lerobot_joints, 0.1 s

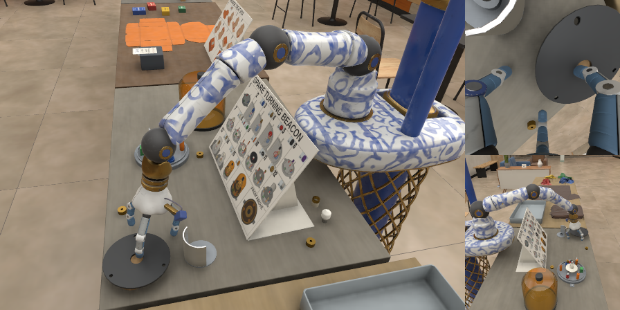R joints -19 71 4 55 -2 41 12, 680 243 33, 19 11 -98, 97 15 20, 110, tips 0 -63 147, 55 32 147, -54 32 146. Torso joints 582. Base. Camera 635 848 722, -20 -77 -60, -97 23 4
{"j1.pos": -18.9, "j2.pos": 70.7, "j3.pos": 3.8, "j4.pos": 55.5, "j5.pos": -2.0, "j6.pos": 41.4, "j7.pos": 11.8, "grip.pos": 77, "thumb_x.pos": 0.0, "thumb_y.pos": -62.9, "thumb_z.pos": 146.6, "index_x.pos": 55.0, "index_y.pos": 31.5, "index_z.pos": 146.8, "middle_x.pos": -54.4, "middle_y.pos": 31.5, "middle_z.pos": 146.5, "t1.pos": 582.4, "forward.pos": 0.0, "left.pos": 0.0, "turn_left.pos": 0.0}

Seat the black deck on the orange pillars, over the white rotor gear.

{"j1.pos": -19.7, "j2.pos": 71.6, "j3.pos": 3.3, "j4.pos": 53.7, "j5.pos": -2.3, "j6.pos": 42.8, "j7.pos": 12.5, "grip.pos": 74, "thumb_x.pos": 0.0, "thumb_y.pos": -63.5, "thumb_z.pos": 146.4, "index_x.pos": 48.2, "index_y.pos": 26.7, "index_z.pos": 147.7, "middle_x.pos": -55.0, "middle_y.pos": 31.3, "middle_z.pos": 146.3, "t1.pos": 582.1, "forward.pos": 0.0, "left.pos": 0.1, "turn_left.pos": 0.0}
